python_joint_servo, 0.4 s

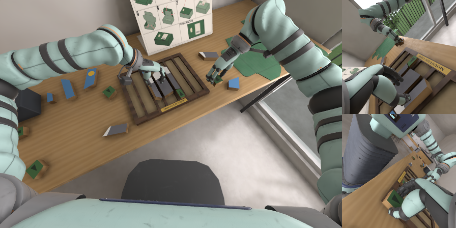R joints 71 51 -39 86 147 -116 -32, 518 -159 877, 0 0 -100, -49 87 0, 29, tips 12 19 104, 20 61 106, 5 61 105. L joints 78 63 -59 117 97 -66 29, 495 84 872, 0 0 -100, -48 88 0, 31, tips 13 -17 105, 20 -61 105, 5 -60 105. Torso joints 154. Base. Camera 192 3 1240, 41 3 -91, 5 -100 -1
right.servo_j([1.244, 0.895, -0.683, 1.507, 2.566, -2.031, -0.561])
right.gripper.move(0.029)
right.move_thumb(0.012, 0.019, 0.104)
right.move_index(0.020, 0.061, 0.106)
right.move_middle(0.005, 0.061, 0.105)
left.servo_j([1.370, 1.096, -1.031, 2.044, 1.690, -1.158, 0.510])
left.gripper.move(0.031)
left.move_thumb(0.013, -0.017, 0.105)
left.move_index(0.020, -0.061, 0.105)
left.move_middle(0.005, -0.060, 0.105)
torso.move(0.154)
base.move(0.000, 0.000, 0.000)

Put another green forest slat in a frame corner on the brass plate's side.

right.gripper.move(0.014)
right.move_thumb(0.014, 0.035, 0.100)
right.move_index(0.019, 0.052, 0.104)
right.move_middle(0.005, 0.053, 0.103)
left.servo_j([1.328, 1.077, -1.044, 2.036, 1.633, -1.130, 0.498])
left.gripper.move(0.029)
left.move_thumb(0.013, -0.019, 0.104)
